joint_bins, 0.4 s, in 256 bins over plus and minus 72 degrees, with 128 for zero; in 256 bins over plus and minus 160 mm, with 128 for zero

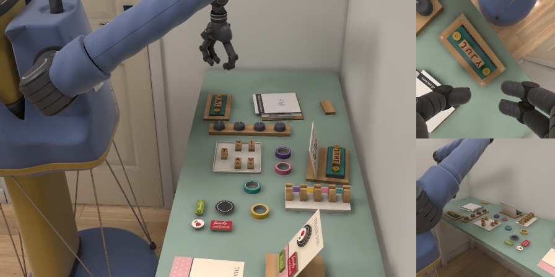R joints 121 -6 -99 104 -69 27 69, 533 283 146, 0 0 -100, -69 73 0, 40, tips 0 -32 158, 15 31 160, -15 30 160. Torso joints 525. Base. Camera 575 -1553 985, -5 84 -53, 100 3 -4

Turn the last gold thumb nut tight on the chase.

129 128 127 128 129 129 128 66 128 128 128 128 128 128 128 128 128 128 128 128 128
